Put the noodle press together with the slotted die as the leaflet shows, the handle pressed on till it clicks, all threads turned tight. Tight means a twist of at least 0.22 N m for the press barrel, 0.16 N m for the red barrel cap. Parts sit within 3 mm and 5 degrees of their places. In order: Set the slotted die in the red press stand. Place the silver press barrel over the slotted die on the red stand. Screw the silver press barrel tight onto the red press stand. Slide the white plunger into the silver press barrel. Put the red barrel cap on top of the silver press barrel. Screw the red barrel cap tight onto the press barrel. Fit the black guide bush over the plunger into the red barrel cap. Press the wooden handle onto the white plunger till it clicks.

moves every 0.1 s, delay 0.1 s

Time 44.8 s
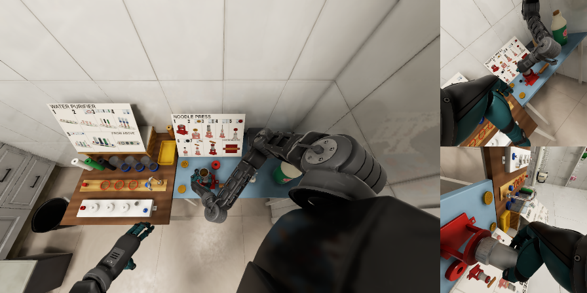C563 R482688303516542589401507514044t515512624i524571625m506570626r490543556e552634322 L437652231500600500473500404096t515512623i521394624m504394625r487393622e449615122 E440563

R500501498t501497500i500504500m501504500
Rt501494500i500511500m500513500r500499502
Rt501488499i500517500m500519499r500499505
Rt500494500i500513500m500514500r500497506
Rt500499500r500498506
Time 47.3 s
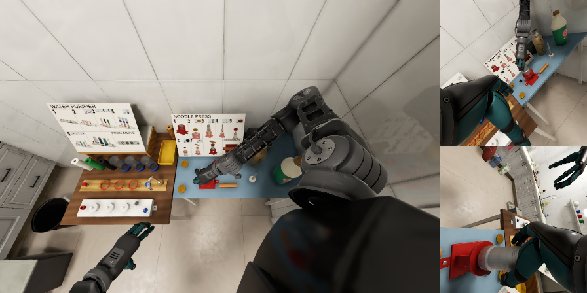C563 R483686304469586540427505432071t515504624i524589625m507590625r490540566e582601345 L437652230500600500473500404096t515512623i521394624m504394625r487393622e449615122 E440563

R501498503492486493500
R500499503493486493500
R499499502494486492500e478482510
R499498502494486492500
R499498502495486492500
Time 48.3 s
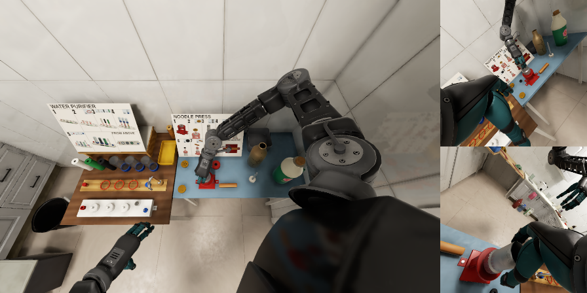C563 R483685306484598507475503403071t515504624i524589625m507590625r490540566e566591352 L437652231500600500473500404096t515512623i521394624m504394625r487393622e449615122 E440563

R497497500500449488500
R499499500501448493500
R500500501501447497500
R500500501502447499500
R499500500502447499500e462498488
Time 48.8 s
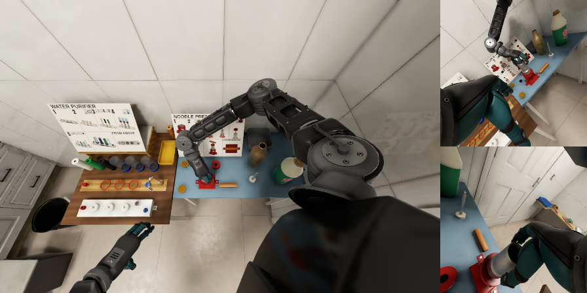C563 R483684305499600499561499421071t515504624i524589625m507590625r490540566e540597347 L437652231500600500473500404096t515512623i521394624m504394625r487393622e449615122 E440563

R500500500501447500500e463492489
R500500501501447500500
R500500501501449500500e474491490
R500501500501453500500
R499500501501461500500
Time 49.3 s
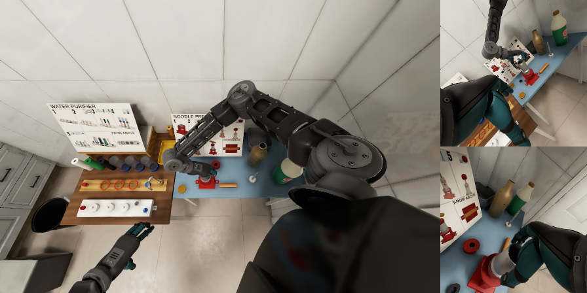C563 R483684305500600499600500504071t515504624i524589625m507590625r490540566e523594341 L437652230500600500473500404096t515512623i521394624m504394625r487393622e448615122 E440563

R500500500501472500500
R500500500501484500500
R500500500500493500500
hold
hold
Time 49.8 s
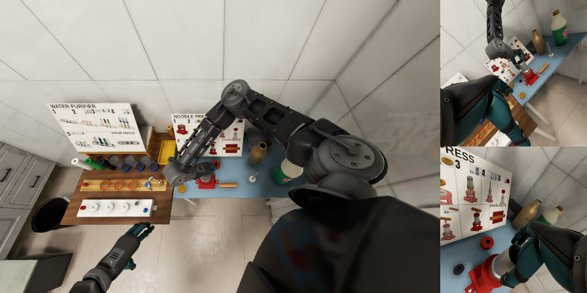C563 R483684306500600500588500548071t515504624i524589625m507590625r490540566e519592340 L437652231500600500473500404096t515512623i521394624m504394625r487393622e449615122 E440563

R500500500500498500500t500505500i500495500m500495500
R500501500500496500500
Ri500495500m500495500
R500500500t500504500i500495500m500495500
Rt500504500i500495500m500495500
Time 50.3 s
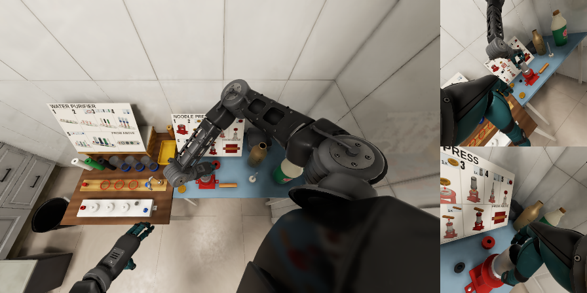C563 R483684306500600500586500551062t515508624i524584625m506585625r490540566e519592340 L437652231500600500473500404096t515512623i521394624m504394625r487393622e449615122 E440563

Rt500504500i500495500m500495500
Rt500504500i500495500m500495500
Rt500504500i500495500m500495500
Rt500504500i500495500m500495500
Rt500504500i500495500m500499500
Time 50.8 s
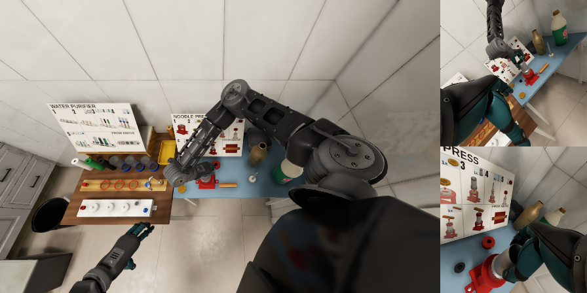C563 R483684306500600500586500551049t515514624i524577625m506577626r490540566e519592340 L437652231500600500473500404096t515512623i521394624m504394625r487393622e449615122 E440563

Rt500504500i500495500
R500500500500502500500i500498500m500497499
R500500500500512500500t500511498i499495499m500493498r500500498
R500500500500525500500t501519497i499491498m500489497r500500497
R501500499500540500500t502520496i499490498m499489497e511506504
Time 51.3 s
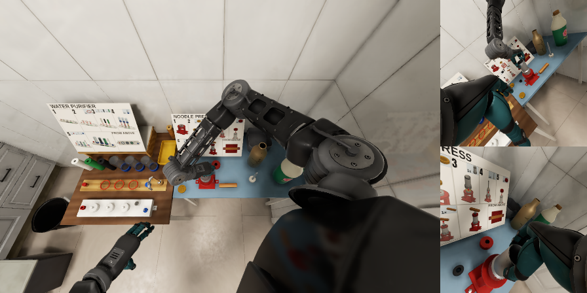C563 R483684306500600500592500540043t515517624i524573626m507576625r490540565e520592340 L437652231500600500473500404096t515512623i521394624m504394625r487393622e449615122 E440563

R501500499500550500500t502521496i499489498m499487497r500500497
R501500499500555500500r500500497
R501500499500556500500e529505512
R501500499500556500500r500500497
R501500499500555500500
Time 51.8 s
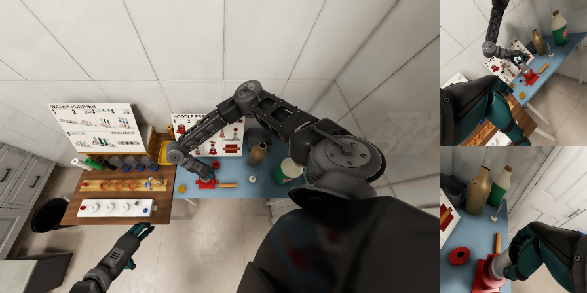C563 R484684306501600500587500450042t516517624i524573626m506575625r490540560e530596344 L437652231500600500473500404096t515512623i521394624m504394625r487393622e449615122 E440563

R501501498500555501500m500488497r500501497e542498513
R500501498500555501500
R500501499500556500500
R500501499500555500500r500501499e545491507
R500501499500553500500
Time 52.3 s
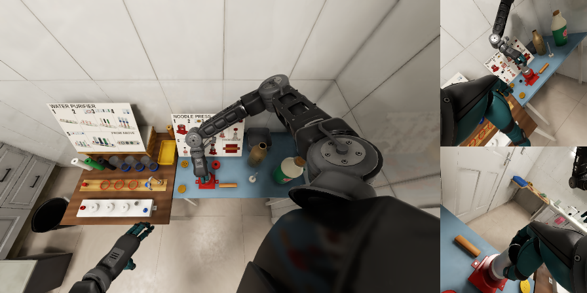C563 R484684305501600500502500400042t516517624i524573626m507575625r490541557e552595350 L437652230500600500473500404096t515512623i521394624m504394625r487393622e448615122 E440563

R500501499500550500500
R500501500501543500500r500501499
R500501500501535501500
R500501500501530501500
R500501500500529500500e517505496
